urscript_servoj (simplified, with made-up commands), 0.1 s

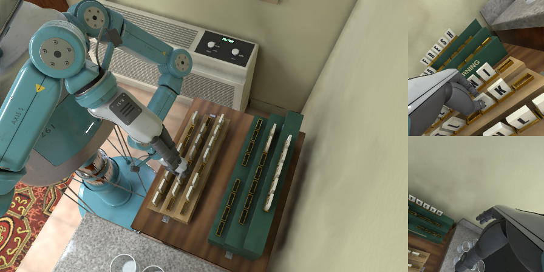R joints 116 -3 -60 70 65 -113 64, 467 38 636, 0 0 -100, 100 0 0, 96, tips 15 -12 123, 21 106 124, 4 106 125. L joints 39 35 -87 111 -5 -89 102, 388 152 82, 12 4 -99, -94 -32 -12, 0, tips 15 -36 124, 17 -54 125, 6 -44 71. Torso joints 422. Base. Camera 699 -92 1148, -28 35 -89, 80 60 -2
right: servoj([2.0242, -0.0468, -1.0472, 1.2295, 1.1291, -1.9660, 1.1209])
right: rq_move(0)
right: set_thumb([0.015, -0.012, 0.123])
right: set_index([0.021, 0.106, 0.124])
right: set_middle([0.004, 0.106, 0.125])
left: servoj([0.6826, 0.6077, -1.5156, 1.9427, -0.0883, -1.5576, 1.7884])
left: rq_move(255)
left: set_thumb([0.015, -0.036, 0.124])
left: set_index([0.017, -0.054, 0.125])
left: set_middle([0.006, -0.044, 0.071])
set_torso([0.422])
set_base([0.000, 0.000, 0.0000])

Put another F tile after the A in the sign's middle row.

left: servoj([0.7048, 0.6271, -1.4873, 2.0159, -0.0551, -1.6108, 1.7550])
left: rq_move(254)
left: set_thumb([0.016, -0.046, 0.121])
left: set_index([0.018, -0.043, 0.122])
left: set_middle([0.006, -0.044, 0.068])
